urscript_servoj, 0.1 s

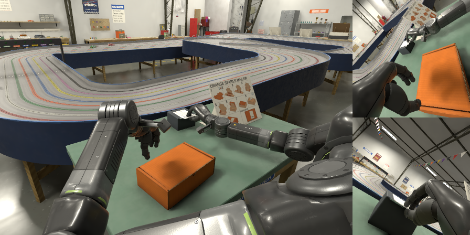R joints 46 15 -36 57 -65 -23 98, 765 -213 83, 82 -6 -57, 57 -4 82, 1, tips 15 37 125, 24 53 126, 7 53 126, -10 40 66, -21 39 59. L joints 58 52 -46 105 82 -63 -11, 507 177 165, 10 -14 -99, -60 78 -17, 40, tips 15 -19 125, 23 -75 125, 6 -75 126, -10 -40 66, -21 -39 60. Torso joints 277. Base. Camera 10 457 534, 72 -55 -42, -61 -80 1
servoj([0.8011, 0.2692, -0.6217, 0.9884, -1.1349, -0.4084, 1.7187]) # right
rq_move(252) # right
set_thumb([0.015, 0.037, 0.125]) # right
set_index([0.024, 0.053, 0.126]) # right
set_middle([0.007, 0.053, 0.126]) # right
set_ring([-0.010, 0.040, 0.066]) # right
set_little([-0.021, 0.039, 0.059]) # right
servoj([1.0125, 0.9025, -0.7956, 1.8327, 1.4226, -1.1065, -0.1972]) # left
rq_move(148) # left
set_thumb([0.015, -0.019, 0.125]) # left
set_index([0.023, -0.075, 0.125]) # left
set_middle([0.006, -0.075, 0.126]) # left
set_ring([-0.010, -0.040, 0.066]) # left
set_little([-0.021, -0.039, 0.060]) # left
set_torso([0.277])
set_base([0.000, 0.000, 0.0000])

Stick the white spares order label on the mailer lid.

servoj([0.8071, 0.2850, -0.6306, 1.0230, -0.9922, -0.4186, 1.5920]) # right
rq_move(255) # right
set_thumb([0.017, 0.054, 0.118]) # right
set_index([0.022, 0.044, 0.122]) # right
set_middle([0.005, 0.043, 0.121]) # right
set_ring([-0.010, 0.040, 0.063]) # right
set_little([-0.021, 0.039, 0.056]) # right
servoj([1.0131, 0.9024, -0.7954, 1.8320, 1.4237, -1.1071, -0.1975]) # left
rq_move(167) # left
set_thumb([0.015, -0.026, 0.125]) # left
set_index([0.023, -0.070, 0.126]) # left
set_middle([0.006, -0.069, 0.126]) # left
set_ring([-0.010, -0.041, 0.066]) # left
set_base([0.000, 0.000, -0.0001])
